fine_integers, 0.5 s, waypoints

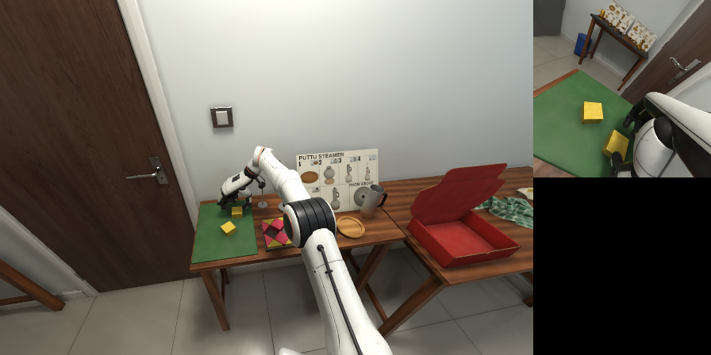R 621 489 856, -1 0 -100, -35 94 0, 35, tips 22 27 164, 22 105 165, 9 62 105, -14 57 94, -30 55 85. Camera 27 181 1522, 78 21 -59, 26 -97 0
62138,48865,85646,5623,-30846,31,3499,2160,2748,16379,2156,10527,16498,884,6227,10502,-1405,5713,9353,-3015,5545,8467

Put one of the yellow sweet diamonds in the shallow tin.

62183,48827,82965,5756,-30809,44,2330,2316,3470,15466,2345,9555,15630,883,6237,10443,-1409,5721,9351,-2979,5538,8472
